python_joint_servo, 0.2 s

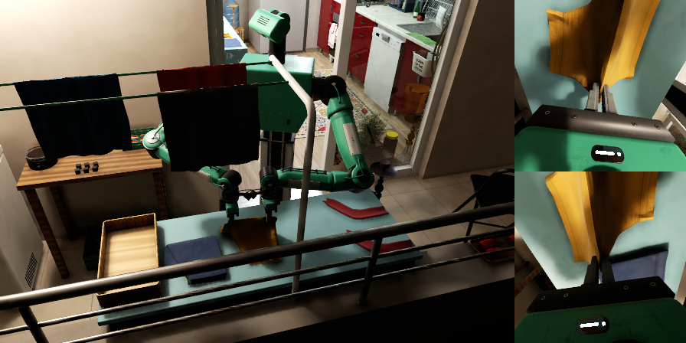R joints 62 33 -86 103 62 -84 -40, 520 -106 911, 3 0 -100, 93 37 2, 7. L joints 48 23 -74 107 50 -99 6, 469 42 910, 3 2 -100, -93 -36 -3, 8. Torso joints 771. Base. Camera 1677 205 2013, -80 -14 -58, -18 98 1
right.servo_j([1.074, 0.567, -1.505, 1.805, 1.090, -1.461, -0.703])
right.gripper.move(0.007)
left.servo_j([0.833, 0.403, -1.287, 1.866, 0.879, -1.723, 0.112])
left.gripper.move(0.008)
torso.move(0.771)
base.move(0.000, 0.000, 0.000)

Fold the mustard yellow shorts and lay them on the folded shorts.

right.servo_j([1.102, 0.575, -1.483, 1.826, 1.109, -1.484, -0.706])
right.gripper.move(0.005)
left.servo_j([0.861, 0.396, -1.269, 1.887, 0.895, -1.765, 0.132])
left.gripper.move(0.005)
